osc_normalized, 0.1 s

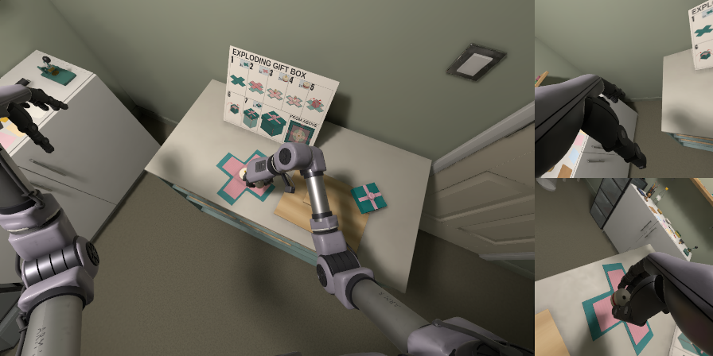R 482 -29 100, 6 -4 -100, 17 99 -3, 28, tips 15 26 124, 22 68 125, 5 69 125, -12 41 58, -28 39 53. L 593 425 397, 0 0 -100, -100 0 0, 96, tips 15 12 123, 26 -105 124, 5 -106 125, -16 -106 122, -40 -102 103. Base. Head -10 68. Camera 216 -10 804, 37 -7 -93, -17 -98 0

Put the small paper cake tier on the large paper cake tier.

[0.118, 0.078, -0.003, 0.011, 0.026, 0.015, 0.72, 0.000, 0.000, 0.000, 0.000, 0.000, 0.000, 0.000, 0.000, 0.000, 0.000, 0.000, 0.000, 0.000, 0.000, 0.000, 0.000, 0.000, 0.000, 0.000, 0.000, 0.000, -1.00, 0.000, 0.000, 0.000, 0.000, 0.000, 0.000, 0.000, 0.000, 0.000, 0.000, 0.000, 0.000, 0.000, 0.000, 0.000, 0.000, 0.000, 0.000, 0.000, 0.000]
